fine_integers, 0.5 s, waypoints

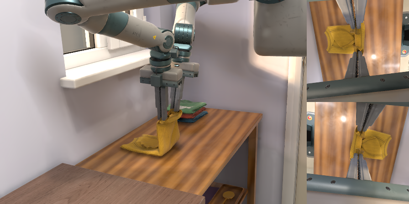R 430 -37 928, 9 14 -99, 100 -1 9, 4. L 431 58 927, 9 -14 -99, -99 -8 -8, 3. Base. Camera -99 1024 1285, 48 -83 -27, -87 -49 -5
43035,-3664,92844,-21966,-21854,-2548,360,43079,5798,92699,22606,-21074,2483,326,0,0,0

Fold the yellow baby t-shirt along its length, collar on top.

47507,-3901,92085,-22210,-21983,-2922,352,47482,5611,91975,23327,-20497,2956,354,6,-5,0
